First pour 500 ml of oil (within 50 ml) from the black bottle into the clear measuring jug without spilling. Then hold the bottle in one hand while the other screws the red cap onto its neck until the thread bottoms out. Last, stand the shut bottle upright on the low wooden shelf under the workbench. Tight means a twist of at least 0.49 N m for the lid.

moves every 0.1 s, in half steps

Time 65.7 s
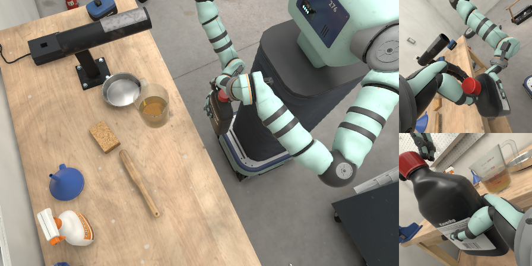C568 R522733364521514403402501479051t512503605i518566605m503567605e507677452 L522699364503600502566499425039t513487604i518437605m503435605e586669295

Li500505500m500505500
Li500505500m500505500
Li500499500m500505500
Lm500505500
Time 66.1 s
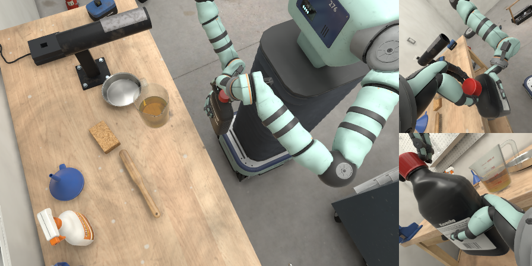C568 R522733364521514403402501479051t511503605i518566605m503567605e507677452 L522699364503600502566499425037t513490604i518439605m503441605e586669295

Lm500505500
Lm500505500
Lt500497500i500501500m500501500
Lt501484498i500509498m500503498
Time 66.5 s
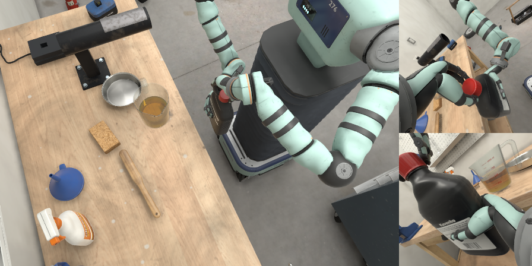C568 R522733364521514403402501479051t511503605i518566605m503567605e507677452 L522699364503600502566499425036t513490604i518439605m503444606e586669295

Lt502473494i499516496m500507496
Lt502468491i499519494m501511495
Lt502471492i499518495
Lt502470491i500519494m501512496
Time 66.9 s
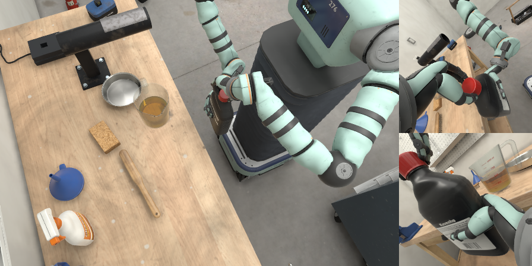C568 R522733364521514403402501479051t511503605i518566605m503567605e507677452 L522699364503600502566499425031t513486604i517441605m504444605e586669295

hold
hold
Lt502466489i499521493m500513495
Lt503462486i499524491m500515494
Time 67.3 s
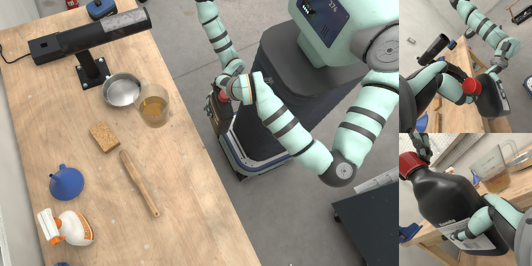C568 R522733364521514403402500479051t511503605i518566605m503567605e507677452 L522699364503600502567499425031t513486604i518441605m504444605e586669295

Lt503459483i499526490m500516493
Lt502464488i499522493m501513495
Lt502470491i500518494m501511496
hold
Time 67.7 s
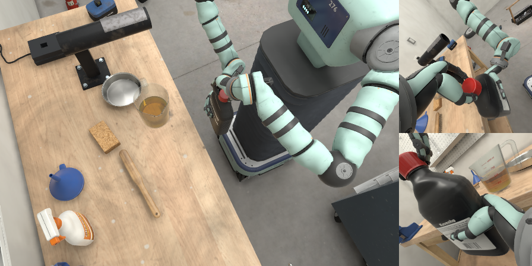C568 R522733364521514403402501479051t511503605i518566605m503567605e507677452 L522699364503600502566499425031t513487604i518441605m503444605e586669295

Lt502469491
Lt502465488i499521493m501512495
Lt502462485i499523491m501514494
Lt503458483i498526490m501515494
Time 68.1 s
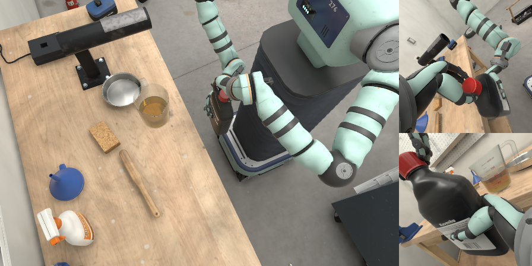C568 R522733364520514403402500479051t511503605i518566605m503567605e507677452 L522699364503600502567499425030t513486604i519441605m504445605e586669295

hold
Lm500515493
R501496502501498502500 Lt503462486i503523492m501514494
Lt504458483i503525490m501516493
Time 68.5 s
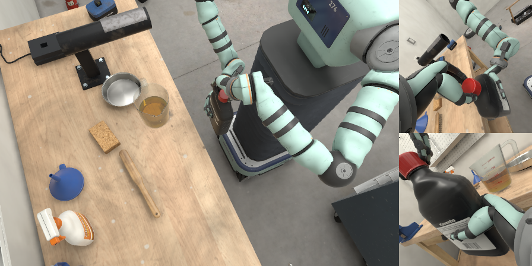C568 R521733364521514403402500479051t511503605i518566605m503567605e507677452 L522699364503600502566499425031t512486604i515441605m503444605e586669295

Lm502515493
Lt503460484
L502498504500508500500t503464487i503522492m502513494
L502498504500520500500t502464488
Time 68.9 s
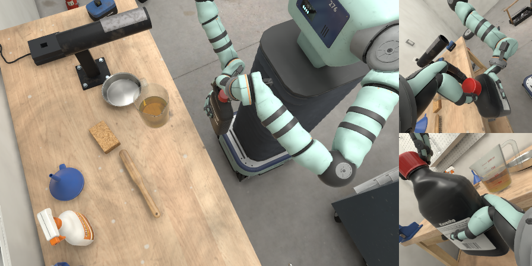C568 R522733364521514403402500479051t512503605i518566605m503567605e507677452 L522699364503600502563500422031t514487604i515442605m503444605e586669295

L503498503500526500500t501467489i503519493m501512495
L503498503501528502500t500463487i502522492m501513495e492508508
R503494501500500500500 L503496503501526502500t500460484i501524491m501514494
L503498503500520500500t499458483i500526490
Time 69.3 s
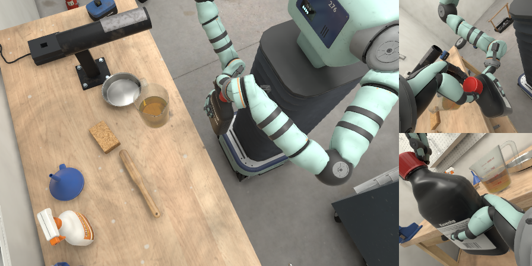C568 R522733364520514403402500480051t511503605i518566605m503567605e507678452 L522699364502600502547500412030t517486604i517441605m504446605e585670296

L503498503500512500500
L503498503t496459483m500513494
hold
hold
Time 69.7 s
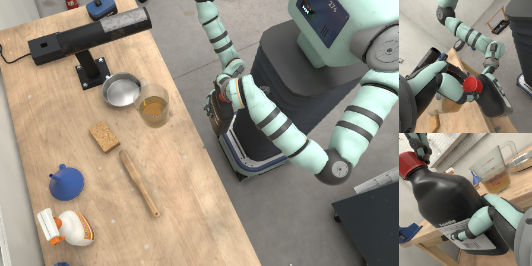C568 R522733364520514403402500480051t511503605i518566605m503567605e507678452 L522699364502600502545500410029t517486604i516441605m502446605e584670297

hold
Lt495459483i500527489
hold
hold
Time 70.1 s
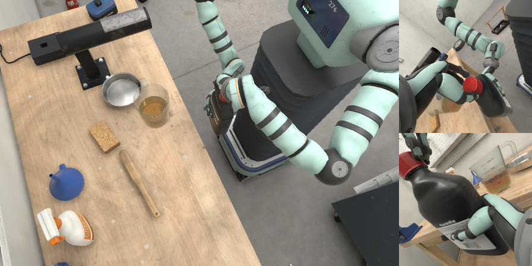C568 R522733364520514403402500480051t511503605i518566605m503567605e507678452 L522699364502600502545500411029t517486604i522441605m502447605e584670297

Lt494459482i496525490
hold
hold
L503498503500512500500
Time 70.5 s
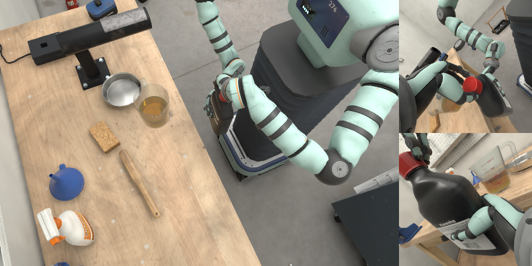C568 R522733364520514403402500480051t511503605i518566605m503567605e507678452 L522699364502600502544500410029t516485604i522441605m502447605e584670297

L503498503500520500500
L502498504500516500500
hold
L503498503
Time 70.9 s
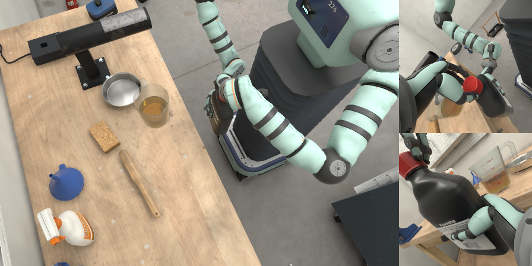C568 R521733364519514403402499481051t511504605i518566605m503567605e508678452 L522699364502600502538501407028t516485604i522441605m502447605e583670297

hold
Lt493460483
hold
hold
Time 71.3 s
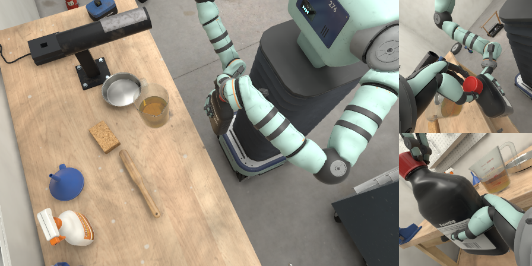C568 R522733364519514403402499481051t511504605i518566605m503567605e508678452 L522699364502600502538501407028t516485604i522441605m502447605e583670297

L503498503499490498500
L503498501499476498500
Rt507544490i499472491 L503498501500472500500
L504498500500474500500
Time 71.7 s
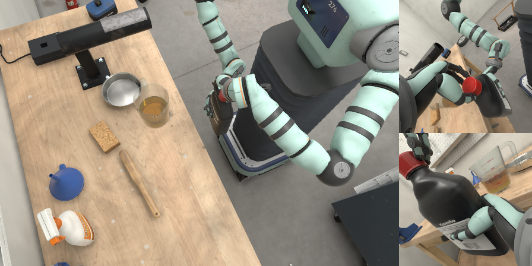C568 R522733364520514403402500480051t511503605i518566605m503567605e507678452 L522699364502600502555500416028t510484604i522442605m502445605e585670296

L503498501498486501500i495526489m502514494
R501496502
Lt502462484
hold
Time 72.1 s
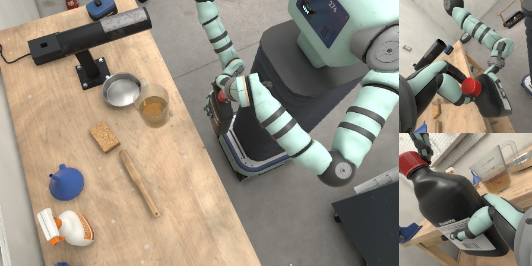C568 R522733364520514403402500480051t512503605i518566605m503567605e507678452 L522699364502600502559500419029t508484604i513441605m502444605e586669295

Lt502470491i503522493m502513495
Lt500489498i502507498m501504498
Lt499500500i499500500m500499500
Lt499500499i499499500m499498500
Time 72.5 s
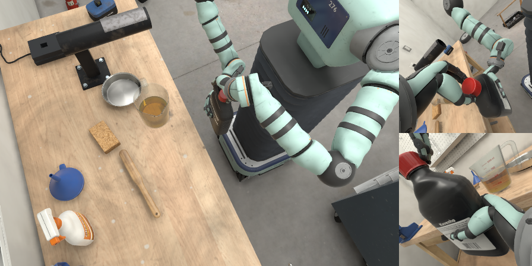C568 R522733364521514403402500479051t512503605i518566605m503567605e507678452 L522699364502600502558500419032t509487604i514439605m502444605e586669296

Lt499501499i499498500m500498500
Lt499501499i499498500m500497500
Rt504544490 Lt500504500i499495500m500493500
Lt502507500i501489500m501487500
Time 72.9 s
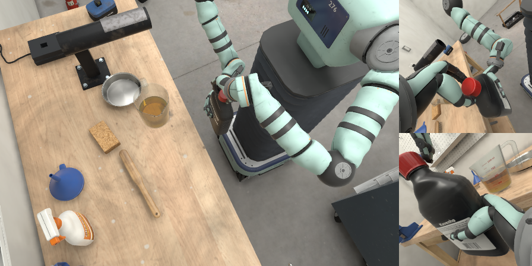C568 R521733364521514403402500479051t511503605i518566605m503567605e507677452 L522700364502600501558500418040t508489603i513435605m502438605e586669296

Lt503510501i501485500m501485500
Lt504507501m501489500
Li503496500
Li503501500
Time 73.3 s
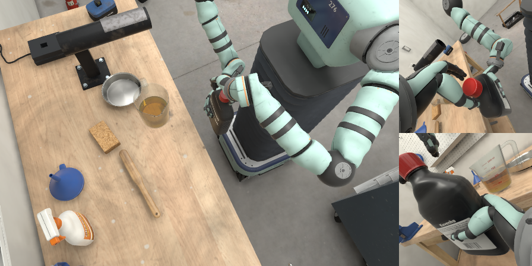C568 R522733364521514403402500479051t510503605i518566605m503567605e507677452 L522700364502600501558500418061t512498604i516423605m503425606e586669296

Lt501500500
Li501501500
hold
hold
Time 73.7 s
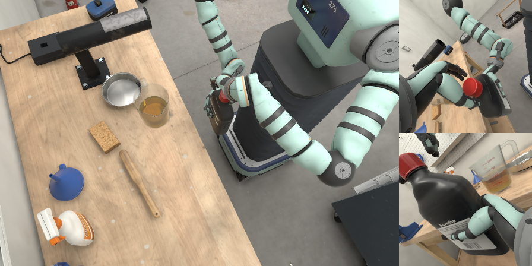C568 R522733364521514403402500479051t510503605i518566605m503567605e507677452 L522700364502600501558500418060t513497604i517424605m503425606e586669296

hold
L507496501498500501500
L512496502497494503500
Rt507544490 L508496503497458503500e511504495
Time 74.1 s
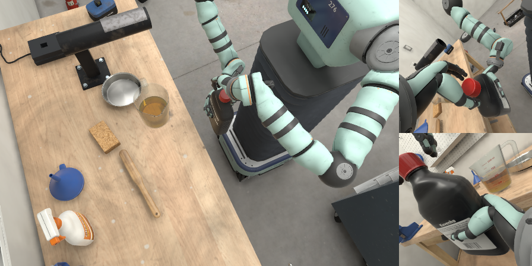C568 R521733364521514403402500479051t510503605i518566605m503567605e507677452 L523700364501600500563499422060t513497604i517424605m503425606e587669295

L505498502498422501500
L503496501498408501500e492500506
L502496504498406501500
L502496504500404500500
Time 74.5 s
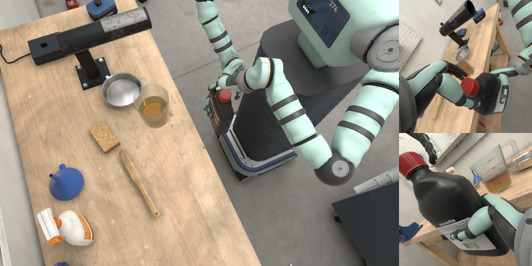C568 R522733364521514403402500479051t512503605i518566605m503567605e507677452 L523700364501600500598499482060t513497604i517424605m503425606e585669296

L502496504499410503500
L499496503497446503500
L499496503498482501500
hold
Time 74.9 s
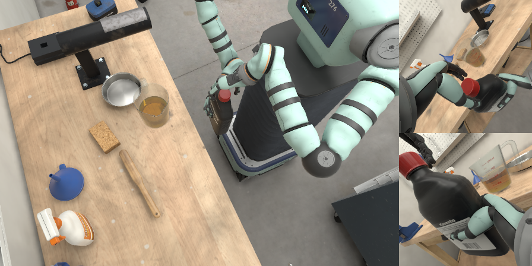C568 R521733364521514403402500479051t512503605i518566605m503567605e507677452 L523699364500600500599500516060t513497604i517424605m503425606e577667300

hold
hold
hold
Lt500494500i500505500m500505500
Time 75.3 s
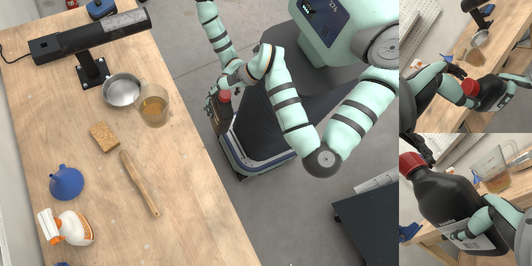C568 R522733364521514403402500479051t512503605i518566605m503567605e507677452 L523699364500600500599500515060t513497604i517425605m503425606e577667300

Rt505544490m501484494
Li500505500m500505500
Lt500495500i500505500m500505500
Lt500495500i500505500m500505500
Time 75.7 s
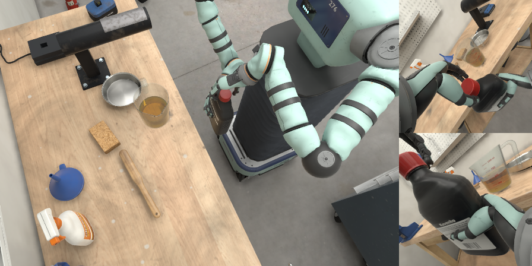C568 R522733364521514403402500479051t511503605i518566605m504567605e507677452 L523699364500600500599500515046t513491604i517432605m503432606e577667301

Lt500495500i500505500m500505500
Lt500496500i500505500m500506500
Lt500496500i500505500m500506500
Lt500496500i500505500m500506500
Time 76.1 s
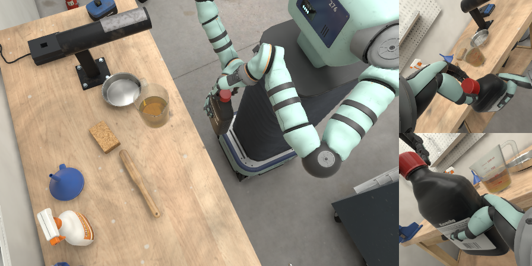C568 R522733364521514403402500479051t511503605i518566605m504567605e507677452 L523699364500600500599500515036t513486604i517437605m503438606e577667301

Lt500501500i500505500m500506500
Lt500493499i500504499m500503499
Lt502475494i500513496m500507497
Lt504460485i500522492m501511495
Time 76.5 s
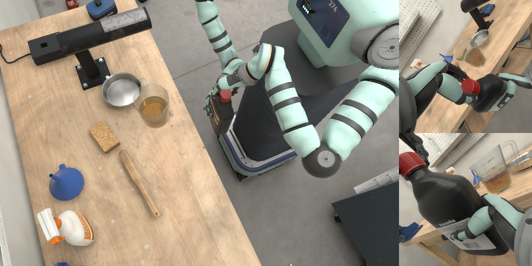C568 R522733364521514403402500479051t511503605i518566605m504567605e507677452 L523699364500600500599500515032t513485604i518440605m503440605e577667300

Lt504459483i499525491m501513495
Lt505459482i498527490m501516494
Lt504465487i499523493m500514495
Lt504466487i502522493m500513495
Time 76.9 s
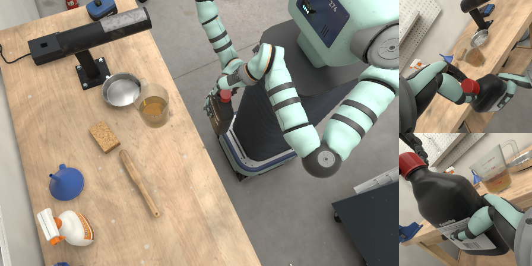C568 R522733364521514403402500479051t511503605i518566605m504567605e507677452 L523699364500600500599500515031t512484604i516440605m503441605e577667300

Lt505462485i503525492m501514495
Lt505460483i499526490m501515494
Lt505459482i499527490m501516494
Lt504465486i499522492m501513495
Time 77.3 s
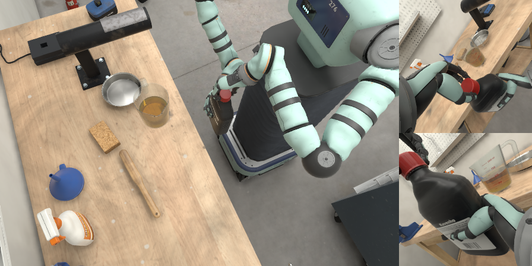C568 R521733364521514403402500479051t511503605i518566605m504567605e507677452 L523699364500600500599500515029t513484604i524442605m502441605e577667300

Lt504464486i497522492m502514495
Lt505461483i493523491m502515494
Lt505464486i497521492m501514495
Lt506461483i498524491m501516494
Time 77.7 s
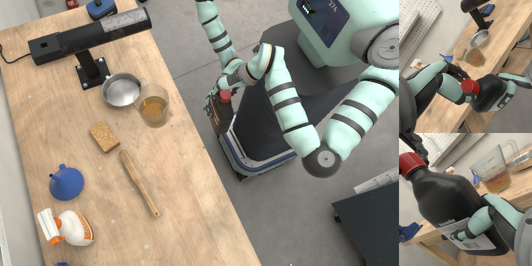C568 R522733364521514403402500479051t511503605i518566605m504567605e507677452 L523699364500600500599500515030t512484604i519441605m502440605e577667300

Lt505467488i497520493m501514495
Lt506466487
Lt505470490i497518494m502512496
Lt506466487i498521493m502514495
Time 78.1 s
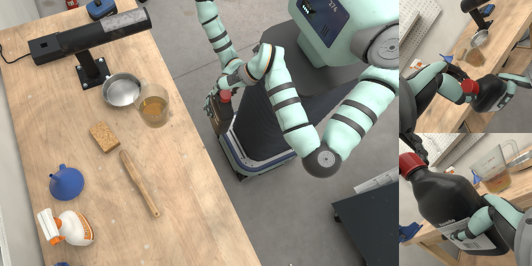C568 R522733364521514403402500479051t511503605i518566605m504567605e507677452 L523699364500600500599500515031t512484604i518441605m503440606e577667300

Lt506462484i499523491m501515494
Rt502524499i499485497m500492498 Lt507459482i498526490m501517494
Rt499500500i500499500m500499500
R503498501t500499500i500501500m500501500
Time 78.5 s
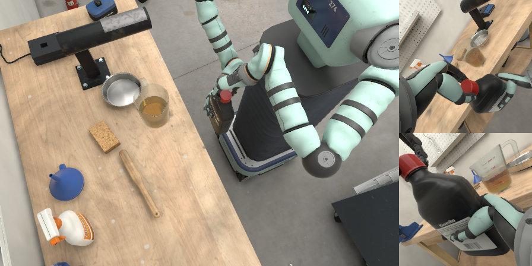C568 R522733364521514403402500478054t510501605i518567605m504568605e507677452 L523699364500600500599500515031t511484604i514441605m502440606e577667300

Rt501499500i501502500m500502500 Lt508459481i503525490m502517493
Rt501500500i500502500m500502500 L503496501
R501496502t501499500i500502500m500503500
Rt501493499i500513500m500512500 Lt503462484i497524491m502515494
